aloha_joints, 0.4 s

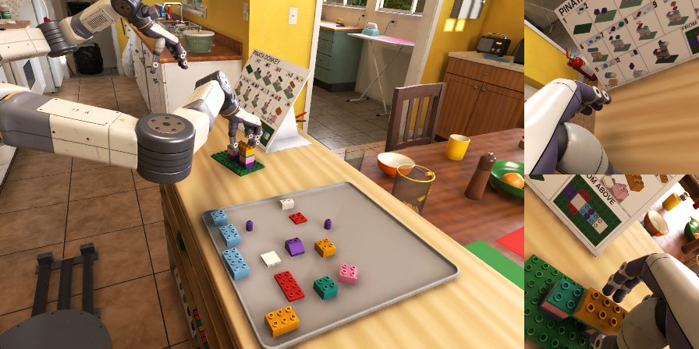R joints 74 51 -74 92 51 -68 50, 659 -289 70, 2 -2 -100, 99 -10 2, 42, tips 15 18 124, 24 75 125, 7 75 125, -10 40 60, -22 39 55. L joints 90 18 -66 88 55 -97 60, 624 32 248, 0 0 -100, -100 0 0, 96, tips 15 12 123, 21 -106 124, 4 -106 125, -13 -107 122, -28 -104 102. Torso joints 705. Camera 29 -944 495, 64 59 -50, 69 -72 4
[1.577, 0.319, -1.160, 1.534, 0.956, -1.700, 1.047, 1.00, 0.015, 0.012, 0.123, 0.021, -0.106, 0.124, 0.004, -0.106, 0.125, -0.013, -0.107, 0.122, -0.028, -0.104, 0.102, 1.284, 0.892, -1.287, 1.614, 0.890, -1.189, 0.866, 0.44, 0.015, 0.018, 0.124, 0.024, 0.075, 0.125, 0.007, 0.075, 0.125, -0.010, 0.040, 0.060, -0.022, 0.039, 0.055, 0.705]

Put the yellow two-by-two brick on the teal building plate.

[1.576, 0.320, -1.160, 1.535, 0.956, -1.700, 1.047, 1.00, 0.015, 0.012, 0.123, 0.021, -0.106, 0.124, 0.004, -0.106, 0.125, -0.013, -0.107, 0.122, -0.028, -0.104, 0.102, 1.299, 0.893, -1.279, 1.618, 0.902, -1.206, 0.859, 0.41, 0.015, 0.019, 0.124, 0.024, 0.074, 0.125, 0.007, 0.074, 0.125, -0.010, 0.041, 0.065, -0.021, 0.039, 0.057, 0.705]
